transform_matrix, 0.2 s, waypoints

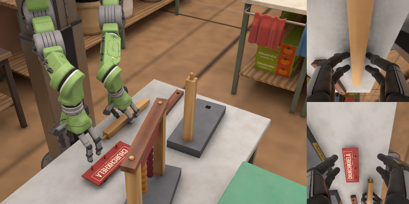R 434 -420 137, 0 0 -100, -100 0 0, 96, tips 18 -56 146, 18 56 147, -18 56 147, -18 -56 147. L 366 -103 25, 0 31 -95, -100 1 1, 38, tips 19 26 146, 18 -27 147, -18 -27 147, -18 27 147. Base. Camera 1057 -936 873, -45 67 -59, 83 55 -1
right matrix: -0.004 -1.000 0.004 0.434 -1.000 0.004 0.005 -0.420 -0.005 -0.004 -1.000 0.137; gripper: 0.096; thumb: 0.018 -0.056 0.146; index: 0.018 0.056 0.147; middle: -0.018 0.056 0.147; ring: -0.018 -0.056 0.147
left matrix: -0.012 -1.000 -0.003 0.366 -0.951 0.010 0.308 -0.103 -0.308 0.007 -0.951 0.025; gripper: 0.038; thumb: 0.019 0.026 0.146; index: 0.018 -0.027 0.147; middle: -0.018 -0.027 0.147; ring: -0.018 0.027 0.147
base: 0.000 0.000 0.000

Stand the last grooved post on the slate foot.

right matrix: -0.003 -1.000 0.004 0.434 -1.000 0.003 0.004 -0.420 -0.004 -0.004 -1.000 0.137; middle: -0.018 0.057 0.147; ring: -0.018 -0.057 0.147
left matrix: -0.011 -1.000 0.000 0.365 -0.952 0.011 0.305 -0.103 -0.305 0.003 -0.952 0.022; gripper: 0.029; thumb: 0.019 0.021 0.146; index: 0.018 -0.022 0.147; middle: -0.018 -0.022 0.147; ring: -0.018 0.022 0.147
